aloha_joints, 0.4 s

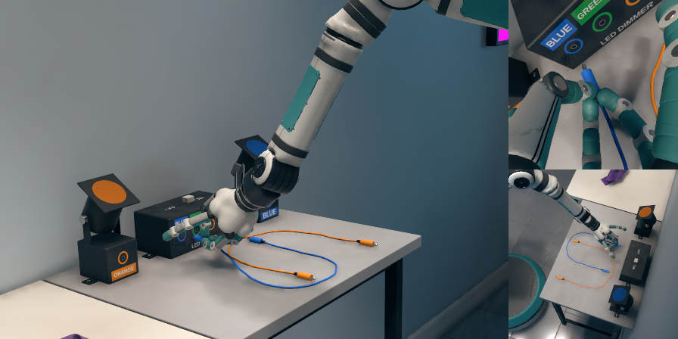R joints -15 63 89 58 -29 149, 782 81 906, 72 -24 -65, -61 21 -76, 5, tips 0 -8 143, 89 -29 145, 9 7 144, -9 7 144, -89 -29 145. Torso joints 817. Base. Camera 81 1408 1399, 40 -89 -23, -92 -40 -3
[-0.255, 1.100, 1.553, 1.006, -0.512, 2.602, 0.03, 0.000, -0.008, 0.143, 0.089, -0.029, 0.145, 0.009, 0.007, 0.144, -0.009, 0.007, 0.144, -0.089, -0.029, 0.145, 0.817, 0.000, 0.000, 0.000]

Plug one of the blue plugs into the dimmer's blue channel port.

[-0.243, 1.125, 1.503, 1.029, -0.494, 2.563, 0.00, 0.000, -0.008, 0.142, 0.089, -0.029, 0.145, 0.004, 0.006, 0.142, -0.004, 0.006, 0.142, -0.089, -0.029, 0.145, 0.817, 0.000, 0.000, 0.000]
